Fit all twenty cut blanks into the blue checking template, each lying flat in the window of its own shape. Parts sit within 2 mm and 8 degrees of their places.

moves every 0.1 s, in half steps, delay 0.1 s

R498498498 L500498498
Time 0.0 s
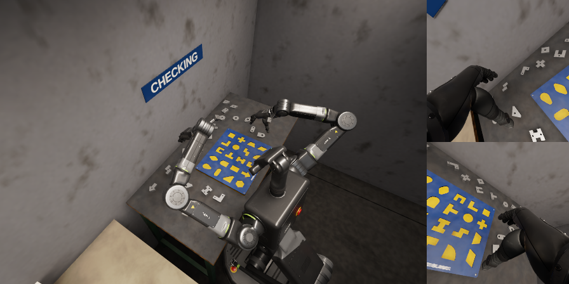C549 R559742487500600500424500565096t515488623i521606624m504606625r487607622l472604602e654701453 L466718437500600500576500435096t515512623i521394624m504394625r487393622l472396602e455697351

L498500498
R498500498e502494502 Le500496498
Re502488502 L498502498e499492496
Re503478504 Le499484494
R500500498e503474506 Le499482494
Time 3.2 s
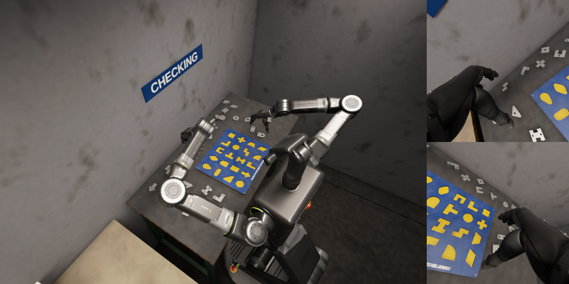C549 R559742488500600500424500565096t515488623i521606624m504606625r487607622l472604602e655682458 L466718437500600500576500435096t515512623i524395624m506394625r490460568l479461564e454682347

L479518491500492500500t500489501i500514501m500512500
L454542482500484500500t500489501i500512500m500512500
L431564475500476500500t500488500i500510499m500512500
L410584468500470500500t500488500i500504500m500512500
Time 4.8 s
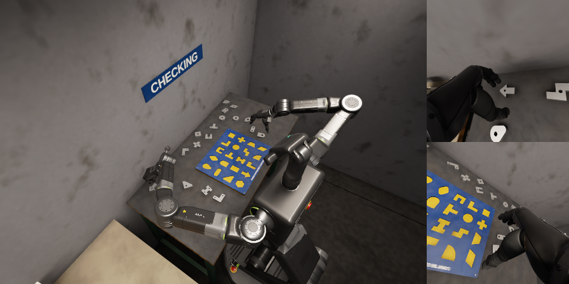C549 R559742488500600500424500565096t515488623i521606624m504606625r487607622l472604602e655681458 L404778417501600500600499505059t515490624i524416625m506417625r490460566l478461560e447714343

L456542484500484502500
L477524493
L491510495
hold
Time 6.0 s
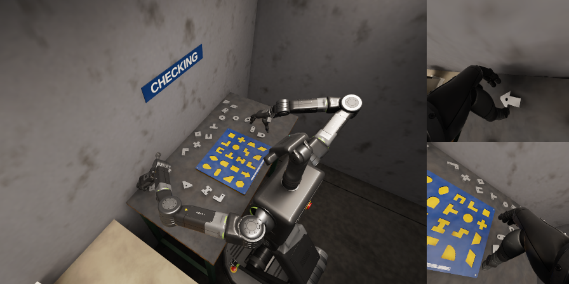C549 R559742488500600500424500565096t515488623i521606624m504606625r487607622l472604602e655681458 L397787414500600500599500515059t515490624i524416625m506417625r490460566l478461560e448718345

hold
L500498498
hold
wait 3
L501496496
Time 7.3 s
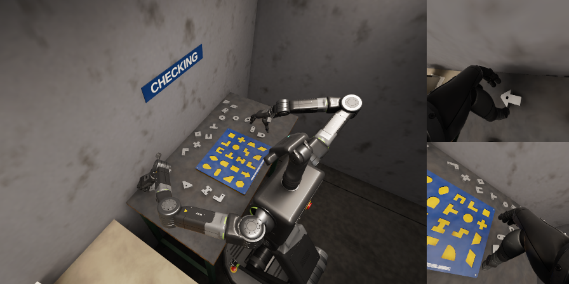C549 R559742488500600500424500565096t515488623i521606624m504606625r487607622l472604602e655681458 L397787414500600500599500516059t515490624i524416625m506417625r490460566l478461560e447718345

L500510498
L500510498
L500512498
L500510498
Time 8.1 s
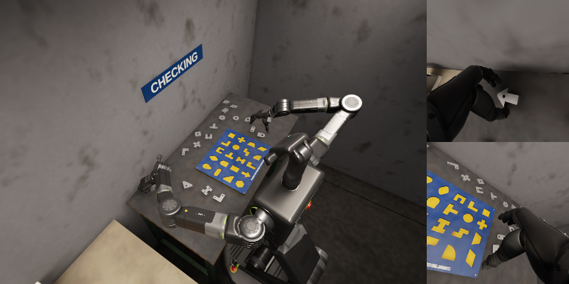C549 R559742488500600500424500565096t515488623i521606624m504606625r487607622l472604602e655681458 L397791414500600500599500516059t515490624i524416625m506417625r490460566l478461560e448721345

L500510498
L500512498
L500512498
L500512498
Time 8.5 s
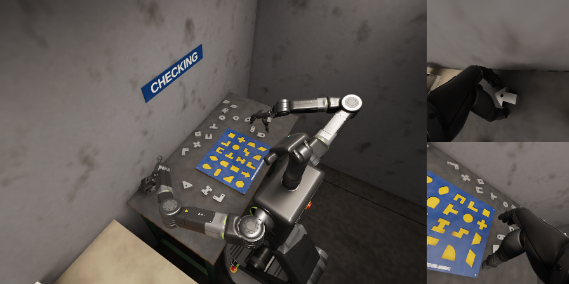C549 R559742488500600500424500565096t515488623i521606624m504606625r487607622l472604602e655681458 L397794414500600500599500516059t515490624i524416625m506417625r490460566l478461560e448722346

L500512498
L500498498m501499500
hold
Lm501499500
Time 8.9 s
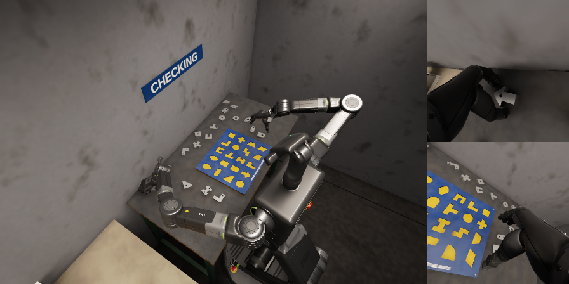C549 R559742488500600500424500565096t515488623i521606624m504606625r487607622l472604602e655681458 L397794414500600500599500516059t515490624i524416625m506416625r490460566l478461560e448723346

hold
hold
Lm500499501
hold
L500500498
hold
Lm499500500
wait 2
L500496498498502498500t500495500i500505500m500505500
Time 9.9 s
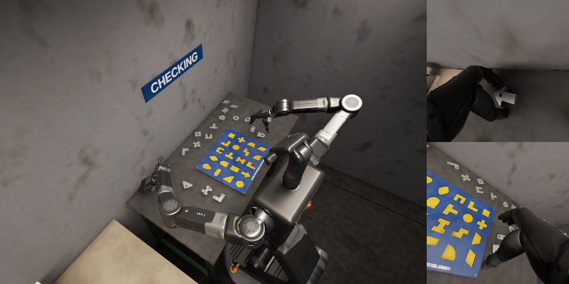C549 R559742488500600500424500565096t515488623i521606624m504606625r487607622l472604602e655681458 L397794414500600500599500515060t515491624i524416625m506416625r490460566l478461560e448723346

L502492498t500490500i500510500m500510500
Lt500488500i500512500m500512500
Lt500489500i500512500m500512500
Lt500490500i500512500m500512500
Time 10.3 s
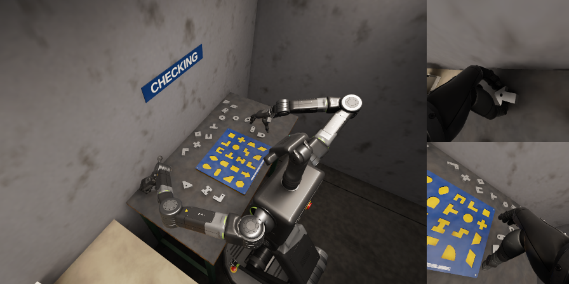C549 R559742488500600500424500565096t515488623i521606624m504606625r487607622l472604602e655681458 L397793414501600500599499515037t515480624i524428625m506428625r490460566l478461560e448722346

Lt500500499i500501500m500501500
Lt500492498i499502499m500502498r500500498l501500498
Lt501483495i499505498m500506496r500500497l501500497
L500496498t501484496i499506498m500506497r500500497
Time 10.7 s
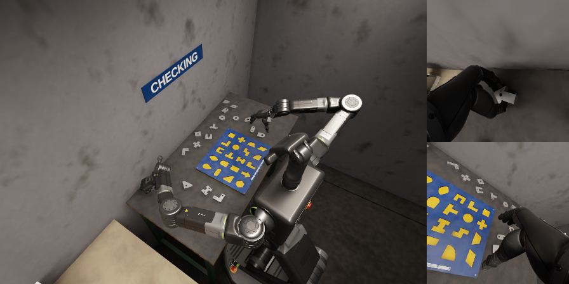C549 R559742488500600500424500565096t515488623i521606624m504606625r487607622l472604602e655681458 L397793414501600500599499515026t516474623i523433625m506432624r490460565l479461558e448722346

L502492500t501492498i500503499m500504498r500500497l501500497
L511478510500502500500t501489497i499504499m500506498r500500497
L525464524500504500500t501486496i499506498m499508497l501500498
L552462547500510500500r500500497l500500498
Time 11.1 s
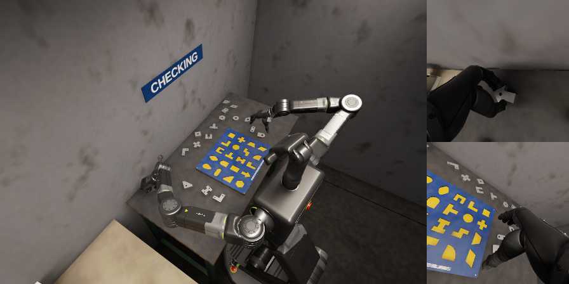C549 R559742488500600500424500565096t515488623i521606624m504606625r487607622l472604602e655681458 L399790416501600499599499514025t516472623i523433625m506432624r490460561l479461555e448721346

L576466567500514500500t501480494i499512497m499513496l500500498e509482536
L590474581500518500500t501477493i499513497m500514496r500499497l500500498e514484546
L595476588500518500500t502474491i499514496m500515495l500499498e521488557
L597482588500520500500t502471490i499514496r500499498e524494560
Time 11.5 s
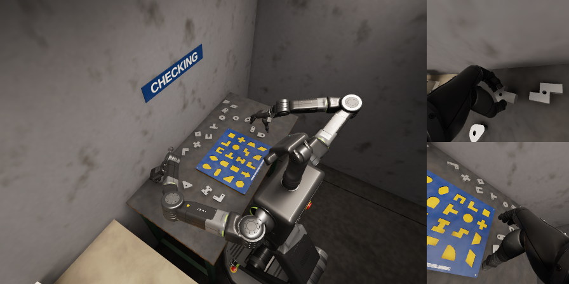C549 R559742488500600499424500565096t515488623i521606624m504606625r487607622l472604602e655681458 L415785430500600499600500503024t516473623i523435625m506434624r490460558l479461553e451718354

L595486588502518500500t502470488i498516495m499516494r500499498e530496565
L586498578502518500500l500499499
L575510569500516500500
L556522548500512498500r499499499l500499499
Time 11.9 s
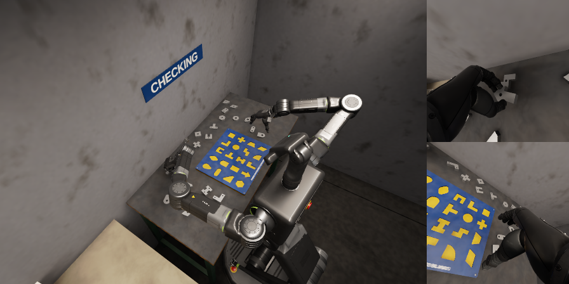C549 R559742488500600500424500565096t515488623i521606624m504606625r487607622l472604602e655681459 L433785446500600499600500491023t516472624i523435625m505434625r490459557l478459551e457719366

L536526529
L517522512
L506516503t501471489i499515495r500499500
L500508498
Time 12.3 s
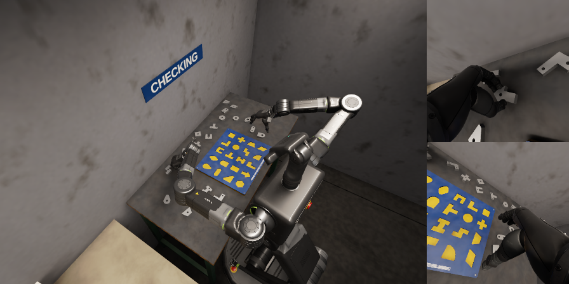C549 R559742488500600500424500565096t515488623i521606624m504606625r487607622l472604602e655681459 L438790450501600499599499489023t516472624i523435625m505434625r490458556l478459551e460722370

Lt501472490m500515494
hold
Lt501473490i498514495
hold
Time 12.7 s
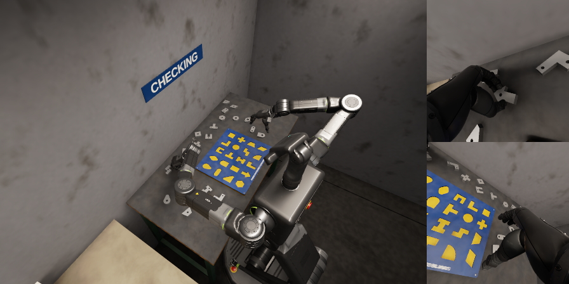C549 R559742488500600500424500565096t515488623i521606624m504606625r487607622l472604602e655681459 L438790450501600500599499489023t515473624i523435625m506434625r490457556l478459551e460722370

L500500498
L500506498
L500512498
L501512496
L500506498
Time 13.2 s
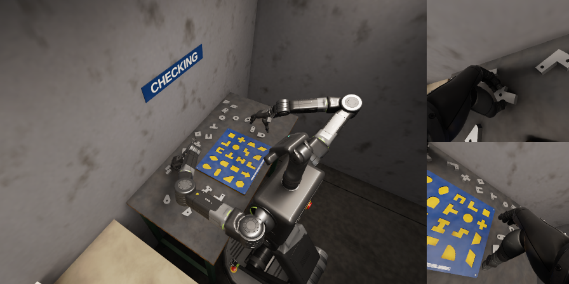C549 R559742488500600500424500565096t515488623i521606624m504606625r487607622l472604602e655681459 L438792450501600499599499489023t515473624i523435625m505434625r490457556l478459551e460724370

L498500498
hold
hold
hold
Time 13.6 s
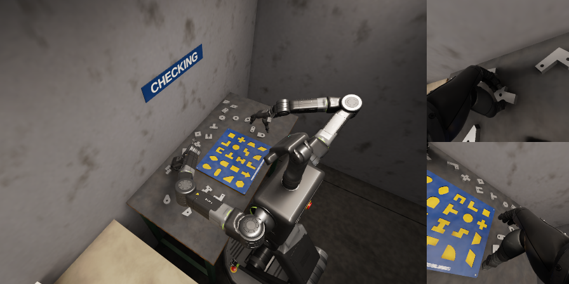C549 R559742488500600500424500565096t515488623i521606624m504606625r487607622l472604602e655681459 L437793450501600500599499489023t515473624i523435625m505434625r490457556l478459551e461724370

L501498496t500486496i500507498m500507497
L500500498t500499500i500501500m500501500
L500498498t500501500i500499500m500499500
L500492498500502502500t500501500i500498500m500498500
L502480498t500501500i500497500m500498500
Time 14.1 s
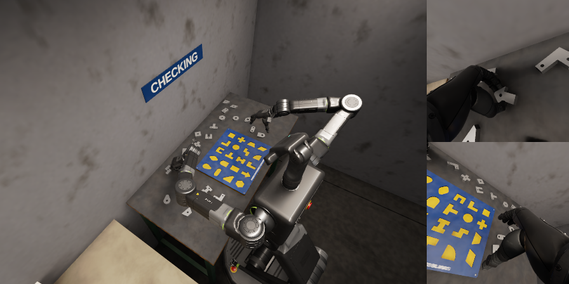C549 R559742488500600500424500565096t515488623i521606624m504606625r487607622l472604602e655681459 L437793450501600500599499489027t515475624i523434625m506432625r490457556l478459551e461724370

L500470498t500502500i500497500m500498500e496478499
L500470498t500508500i500492500m500492500r500501502l500500502
L501478496t500507500m500493500r500502506l500501503
L501486496r500501505l501502506
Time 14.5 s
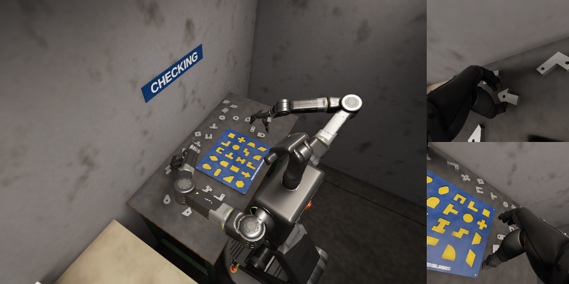C549 R559742488500600500424500565096t515488623i521606624m504606625r487607622l472604602e655681459 L437789450500600499599500488037t515479624i523428625m506427625r490458557l478459552e460721370

hold
Lm501500500r500500502l500500503
Li501499500r500500502l500500502
Lr500500502l500500502
Lr500500502l501501502
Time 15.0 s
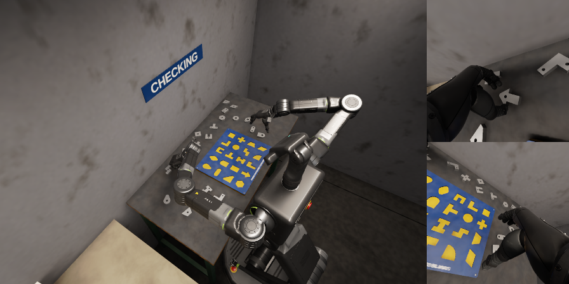C549 R559742488500600500424500565096t515488623i521606624m504606625r487607622l472604602e655681458 L437787450500600499599500488044t515483624i524424625m507424625r490459564l478461558e459720369

Ri501500500r500492501l500499501 Lr500500502
Ri502500500m501500500r500462496l502480507
Rm502500500r502437471l505448498 Lr500501501
Ri502500500m502500500r502445450l507437472 Lr500501501
Rr502472451l505457452
